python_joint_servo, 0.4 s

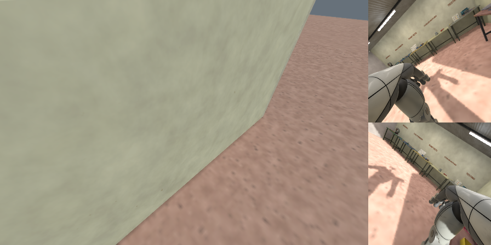R joints 11 8 -5 135 0 -93 11, 552 -270 215, 26 0 -97, 97 0 26, 104, tips 9 -10 133, 25 112 135, 7 113 135, -11 113 131. L joints 14 48 -30 137 9 -82 55, 551 269 214, 26 0 -97, -97 0 -26, 104, tips 9 10 133, 25 -112 135, 6 -113 135, -11 -113 131. Torso joints 693. Base. Camera 193 -2032 1544, 64 36 -68, 48 -88 -1
right.servo_j([0.187, 0.138, -0.083, 2.364, 0.005, -1.630, 0.194])
right.gripper.move(0.104)
right.move_thumb(0.009, -0.010, 0.133)
right.move_index(0.025, 0.112, 0.135)
right.move_middle(0.007, 0.113, 0.135)
right.move_ring(-0.011, 0.113, 0.131)
left.servo_j([0.238, 0.834, -0.519, 2.399, 0.164, -1.429, 0.952])
left.gripper.move(0.104)
left.move_thumb(0.009, 0.010, 0.133)
left.move_index(0.025, -0.112, 0.135)
left.move_middle(0.006, -0.113, 0.135)
left.move_ring(-0.011, -0.113, 0.131)
torso.move(0.693)
base.move(0.000, 0.000, 0.000)

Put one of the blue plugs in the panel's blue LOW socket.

base.move(0.111, 0.038, -0.041)
